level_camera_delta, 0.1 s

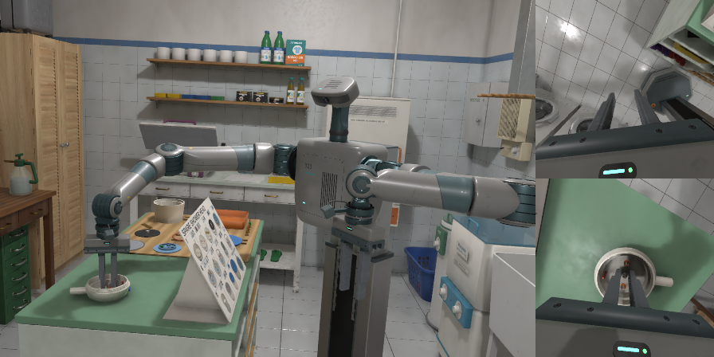R -462 612 1326, 0 100 0, -97 0 -24, 18. L 223 440 1008, 0 100 0, -52 0 85, 44. Base. Camera 640, 1 18 98, 100 -5 0

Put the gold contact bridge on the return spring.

R500457507500500500500 L500500500 B500500500
